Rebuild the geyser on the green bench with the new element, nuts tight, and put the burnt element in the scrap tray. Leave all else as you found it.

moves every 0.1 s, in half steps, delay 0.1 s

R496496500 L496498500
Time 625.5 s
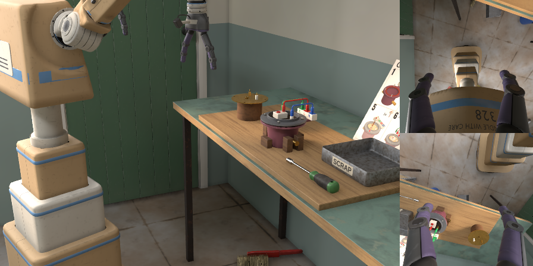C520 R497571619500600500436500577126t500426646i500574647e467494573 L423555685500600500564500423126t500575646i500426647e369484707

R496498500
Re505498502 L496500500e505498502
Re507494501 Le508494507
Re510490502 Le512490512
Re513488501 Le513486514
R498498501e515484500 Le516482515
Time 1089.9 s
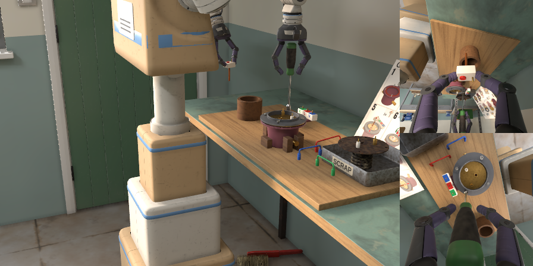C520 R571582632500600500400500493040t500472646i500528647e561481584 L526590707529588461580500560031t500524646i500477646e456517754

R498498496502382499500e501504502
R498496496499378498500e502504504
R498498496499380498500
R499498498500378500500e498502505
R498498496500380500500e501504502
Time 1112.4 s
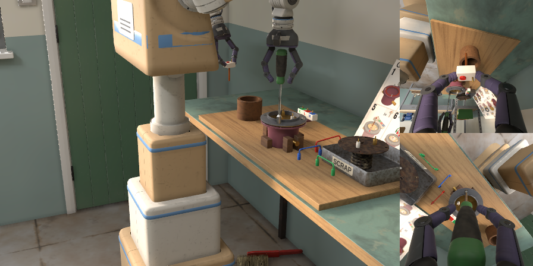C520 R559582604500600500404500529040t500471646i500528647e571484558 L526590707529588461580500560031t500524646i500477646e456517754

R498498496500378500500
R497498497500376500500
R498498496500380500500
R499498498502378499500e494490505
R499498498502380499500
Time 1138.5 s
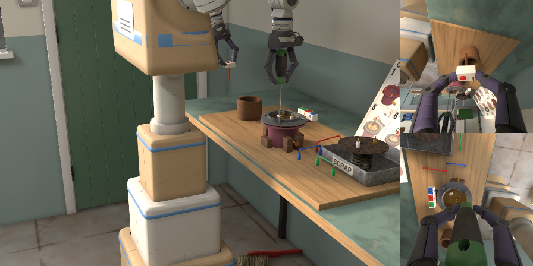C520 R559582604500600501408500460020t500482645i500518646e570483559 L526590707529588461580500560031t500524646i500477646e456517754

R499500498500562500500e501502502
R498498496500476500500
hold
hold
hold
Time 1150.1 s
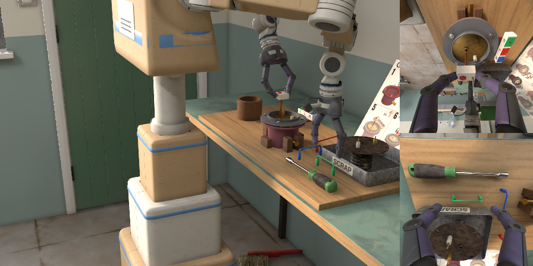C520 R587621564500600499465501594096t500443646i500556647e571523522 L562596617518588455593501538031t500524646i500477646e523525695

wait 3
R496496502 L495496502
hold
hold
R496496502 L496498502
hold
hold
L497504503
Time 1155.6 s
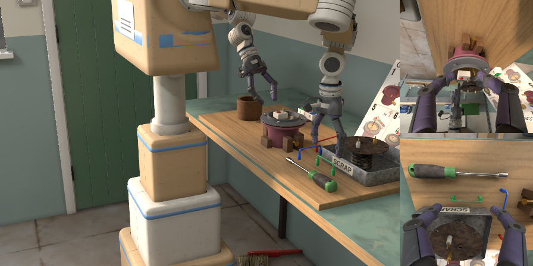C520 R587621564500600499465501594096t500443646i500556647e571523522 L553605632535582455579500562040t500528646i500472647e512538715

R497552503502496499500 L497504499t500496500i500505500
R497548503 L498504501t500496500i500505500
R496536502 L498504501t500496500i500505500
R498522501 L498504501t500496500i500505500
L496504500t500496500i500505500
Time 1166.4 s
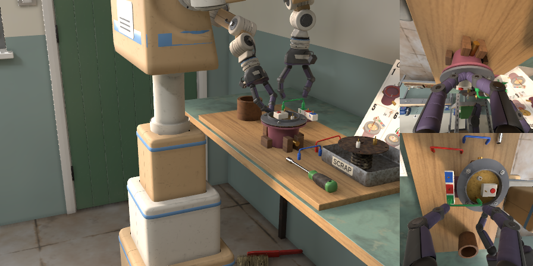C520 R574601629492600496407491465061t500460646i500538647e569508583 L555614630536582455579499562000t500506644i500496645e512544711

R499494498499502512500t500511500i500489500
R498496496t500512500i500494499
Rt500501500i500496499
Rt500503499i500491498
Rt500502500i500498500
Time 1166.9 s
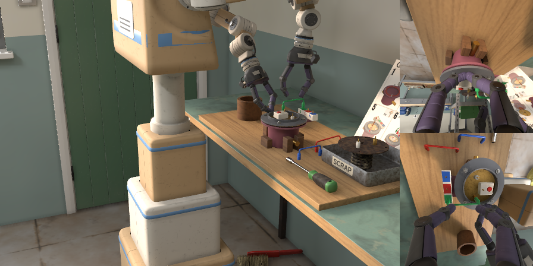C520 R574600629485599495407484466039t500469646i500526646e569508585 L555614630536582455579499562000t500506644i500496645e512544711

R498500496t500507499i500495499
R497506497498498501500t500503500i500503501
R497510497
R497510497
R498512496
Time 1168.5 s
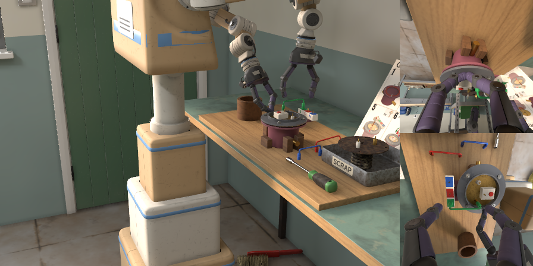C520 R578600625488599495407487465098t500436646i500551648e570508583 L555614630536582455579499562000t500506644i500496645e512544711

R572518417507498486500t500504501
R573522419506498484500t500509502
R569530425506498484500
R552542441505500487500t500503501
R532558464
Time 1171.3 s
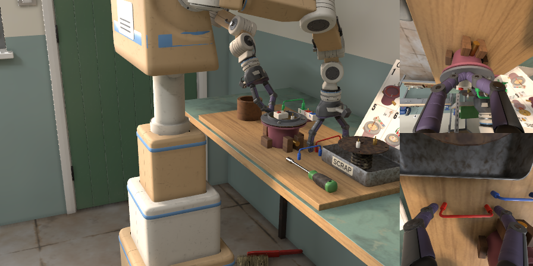C520 R598635603503600501407503463110t500436646i500563647e574529567 L555614630536582455579499562000t500506644i500496645e512544712

hold
Ri500495500
Rt500502500i500495500
Rt500502500i500495500
Rt500502500i500495500
Rt500503500i500495500
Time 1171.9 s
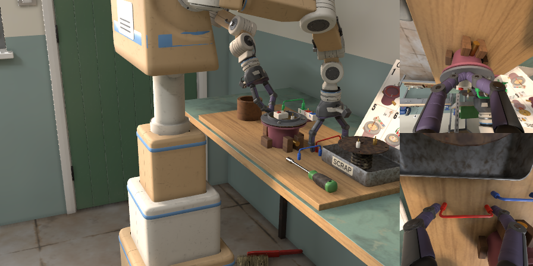C520 R598635603503600501407503463098t500441646i500556646e574529567 L555614630536582455579499562000t500506644i500496645e512544712

Rt500501500
Rt500505501i500491501
Rt500507501i500489501
Rt500509501i500488501
hold
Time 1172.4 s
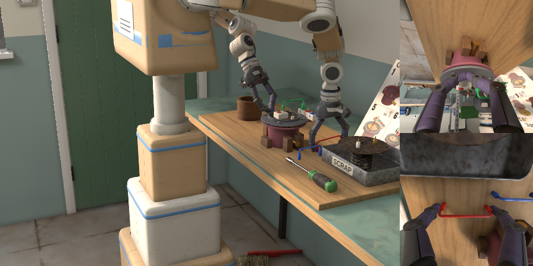C520 R598635603503600501407503463094t500442646i500553647e574529567 L555614630536582455579499562000t500506644i500496645e512544712

hold
R499484498
R499466498
R499442498
R497422499
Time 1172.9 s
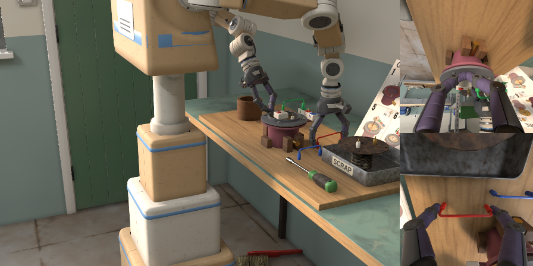C520 R598631603503600501407503463094t500442646i500553647e575527566 L555614630536582455579499562000t500506644i500496645e512544712

R497406499
R496400500
R484404509499500503500
R467414524498500505500
R443446544497500508500e493464534
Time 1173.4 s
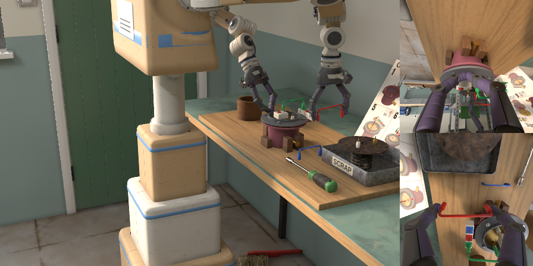C520 R596608605503600501407503463094t500442646i500553647e577512561 L555614630536582455579499562000t500506644i500496645e512544712

R427476557496500511500
R418490566496498511500
R423498559496498511500
R443508544497500508500
R465516525498500505500
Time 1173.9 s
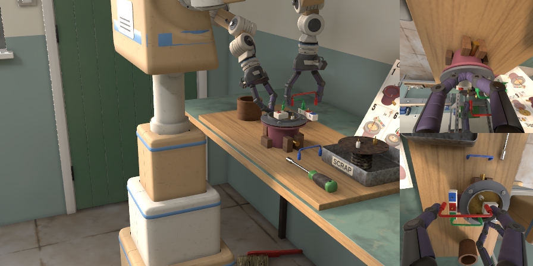C520 R578603619495600498408495462094t500442646i500553647e574508572 L555614630536582455579499562000t500506644i500496645e512544711

R484512509
R494506501 L502510495
hold
R498498496 L501508497t500478488
hold
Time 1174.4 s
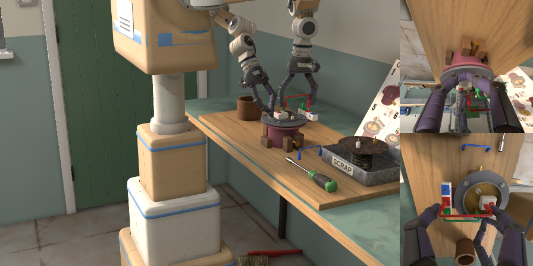C520 R575605622494600497408493462094t500442646i500553647e573510577 L555614630536582455579499562000t500506644i500496645e512544711

hold
L502510495
hold
R499500498 L500508496
R497504499503504501500
R497508499
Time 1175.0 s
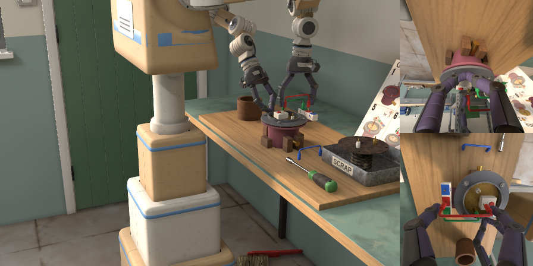C520 R575605622494600497408493462094t500442646i500553647e573510577 L555614630536582455578499562000t500506644i500496645e512544711

R497510499
R497508499
hold
hold
hold
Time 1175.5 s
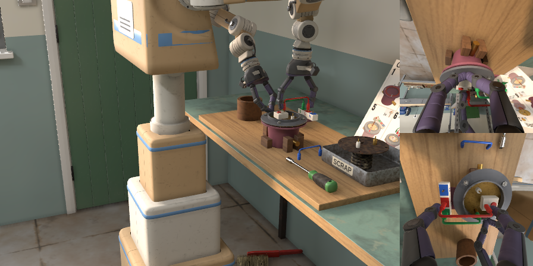C520 R575608622493600498407493464094t500442646i500553647e573512576 L555614630536582455578499562000t500506644i500496645e512544711

hold
hold
R500498496
hold
hold
hold
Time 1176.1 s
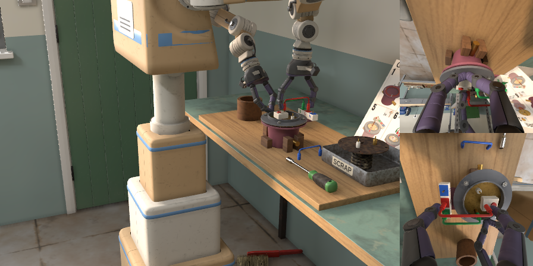C520 R575608622493600498407493464094t500442646i500553647e573512576 L555614630536582455578499562000t500506644i500496645e512544711

R498502496
R498506496
R498506496
hold
hold
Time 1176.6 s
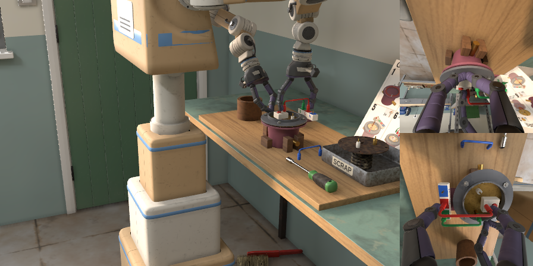C520 R575609622493600498407493464094t500442646i500553647e573513576 L555614630536582455578499562000t500506644i500496645e512544711

Rt500506500i500491500
Rt500502500i500497500
Rt500499500i500501500
Rt500497500i500503500
Rt500496500i500504500
hold
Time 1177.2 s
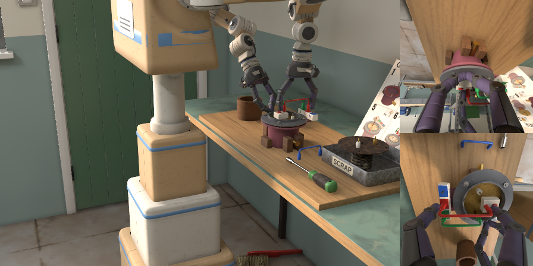C520 R575609622493600498407493464099t500440646i500555647e573513576 L555614630536582455578499562000t500506644i500496645e512544711

Rt500499500i500503500
Rt500501500
R499496498t500502500
R499482498i500501500
R499466498
R498456496
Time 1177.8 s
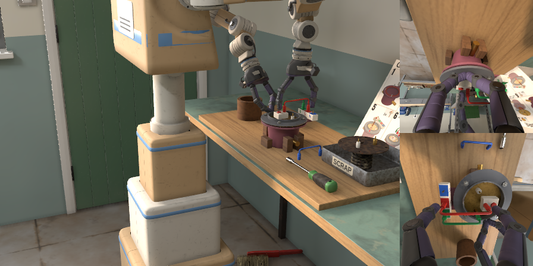C520 R575607622493600498407493464103t500439646i500559647e573512576 L555614630536582455578499562000t500506644i500496645e512544711

R498456496t500506500i500494500
R499466498t500512500i500488500
R500478500499500503500t500511500i500488500
R502488499498502505500t500508500i500488500
R504492498496502506500t500504500i500488500
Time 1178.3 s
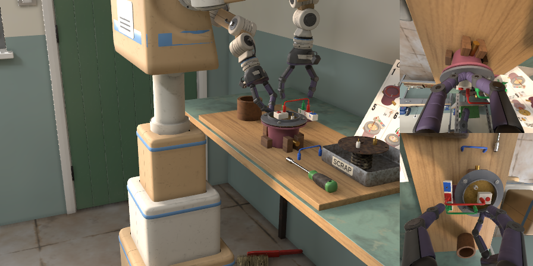C520 R575599622492600498407492464081t500451646i500548647e573506575 L555614630536582455578499562000t500506644i500496645e512544711

R503494497496500506500t500504500i500488500
R504492498496500506500t500506500i500488500
R504494498496502506500t500508500i500488500
R504494498498502505500t500509500i500489500
R503496497500500504500t500511500i500495500
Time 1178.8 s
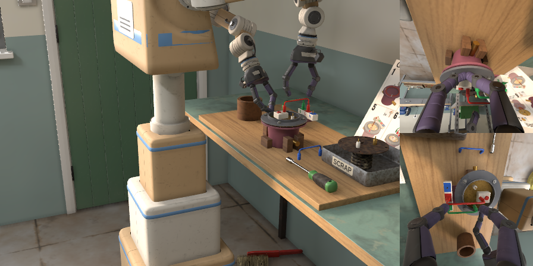C520 R576598622487599495407486465055t500460646i500531647e572506578 L555614630536582455578499562000t500506644i500496645e512544711

R500496496t500512500i500496500
R498498496500500500500t500501500i500497500
Rt500503499i500491498
Rt500502499i500498499
Rt500508499i500495499
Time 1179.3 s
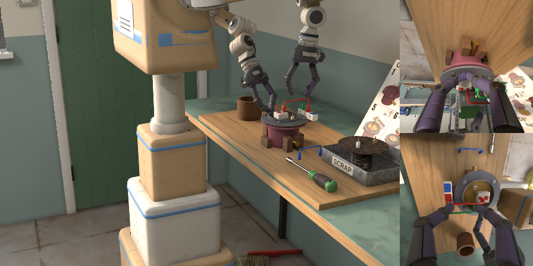C520 R577597622485599495407484465036t500469646i500522646e571506579 L555614630536582455578499562000t500506644i500496645e512544711

Rt500504500i500503501
Rt500501500i500499500
Rt500500501i500504501
hold
hold
R498502496500498500500i500501500
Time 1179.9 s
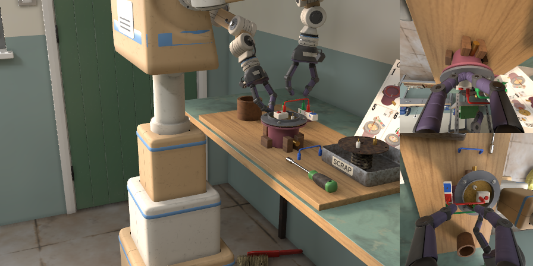C520 R577597622485599495407484465033t500474646i500524646e571506579 L555614630536582455578499562000t500506644i500496645e512544711

R498506496500496500500
R498510496
R498508496500498500500
R498508496
R496512495
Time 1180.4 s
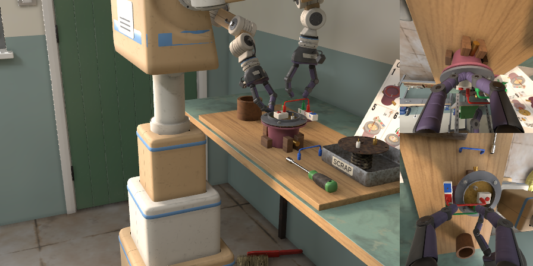C520 R577599622486599494408485464033t500475646i500525646e571507579 L555614630536582455578499562000t500506644i500496645e512544711

R496514495 L502510495
R495516494t500497501
Rt500496502
Rt500494502 L500508496
R495512494t500494503
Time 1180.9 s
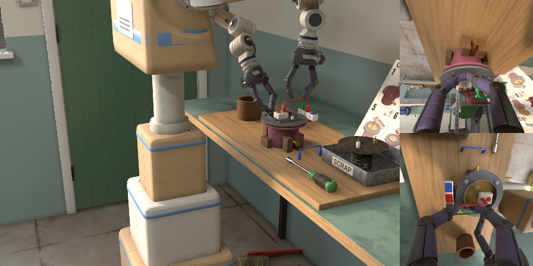C520 R577600623487599495408486463030t500478644i500525646e571508579 L555614630536582455578499562000t500506644i500496645e512544711

Rt500493503 L502510495
Rt500492503
Rt500491504 L500508496
Rt500491504
Rt500490504
R495512489t500483503i500506500 L502510495
R497506473499500503500t500467501i500518500
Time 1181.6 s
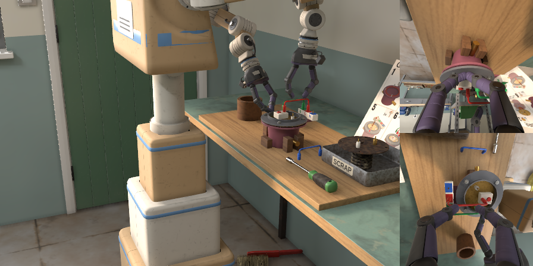C520 R577599623487599495408486463030t500478645i500525646e571507579 L555614630536582456578499562000t500506644i500496645e512544711

R501502449499500498500t500452498i500529500 L500510496
R511510407501500493500t500450495i500526500 L500510496
R511522383504500489500t500477497e527498385
R509524371507500486500t500505501e518498371
R508528378507500486500t500515504
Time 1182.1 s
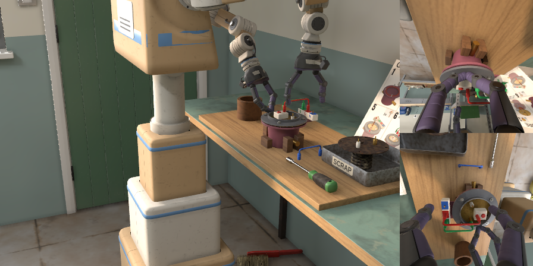C520 R579602607492600496408491463110t500427642i500554647e576507562 L555614630536582455579499562000t500506644i500496645e512544711

R507548409504500489500 L501508497
R502568446t500506501
R501574478499500498500 L501508497
R499564494
R499538498
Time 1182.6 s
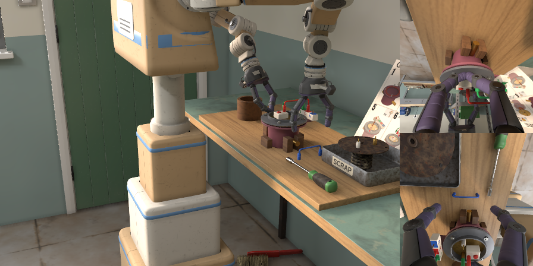C520 R580615588499600499407499463097t500442646i500556647e577514544 L555614630536582456578499562000t500506644i500496645e512544712

hold
hold
R497498499
hold
hold
R498498501
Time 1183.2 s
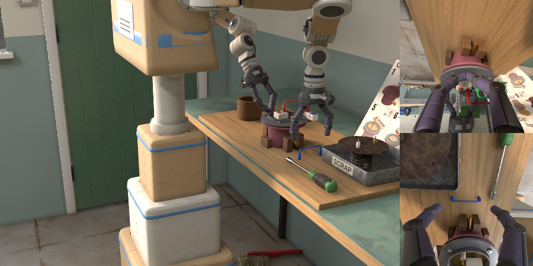C520 R580621587500600500407500463096t500443646i500556647e577518545 L555614630536582456578499562000t500506644i500496645e512544712

hold
R498498501
hold
hold
R497522499
R499546498502500499500
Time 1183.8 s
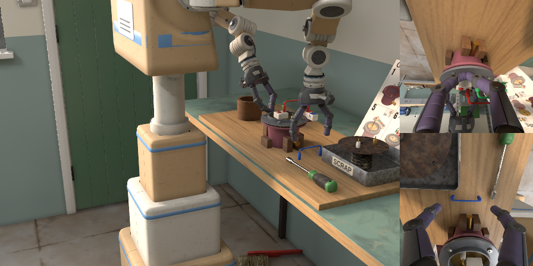C520 R580621588500600500407500463096t500443646i500556647e577518545 L555614630536582456578499562000t500506644i500496645e512544712

R499558498
R501554497
R499542498
R499530498
R497514499
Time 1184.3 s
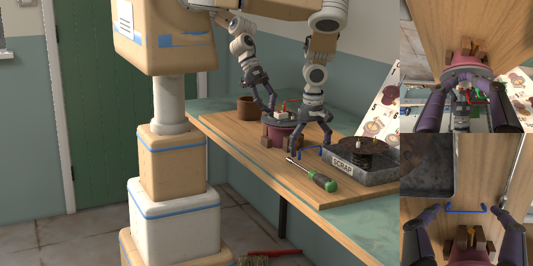C520 R581634588500600500407500463096t500443646i500556647e576526548 L555614630536582456578499562000t500506644i500496645e512544712

hold
hold
Rt500503500i500495500
hold
Ri500495500
Rt500503500i500495500
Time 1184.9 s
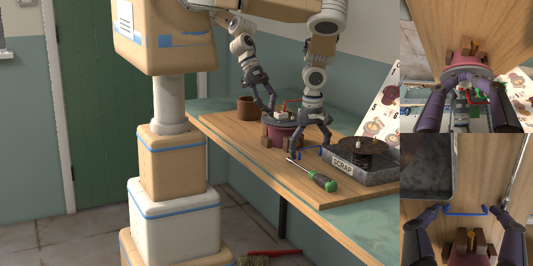C520 R580635588500600500407500463091t500445646i500553647e576528548 L555614630536582455578499562000t500506644i500496645e512544712

Rt500503500i500495500
Rt500503500i500495500
Rt500503500i500495500
Rt500501500i500499500
Rt500502500i500495500
Rt500506500i500490500
Rt500507500i500489500
Rt500509500i500488499
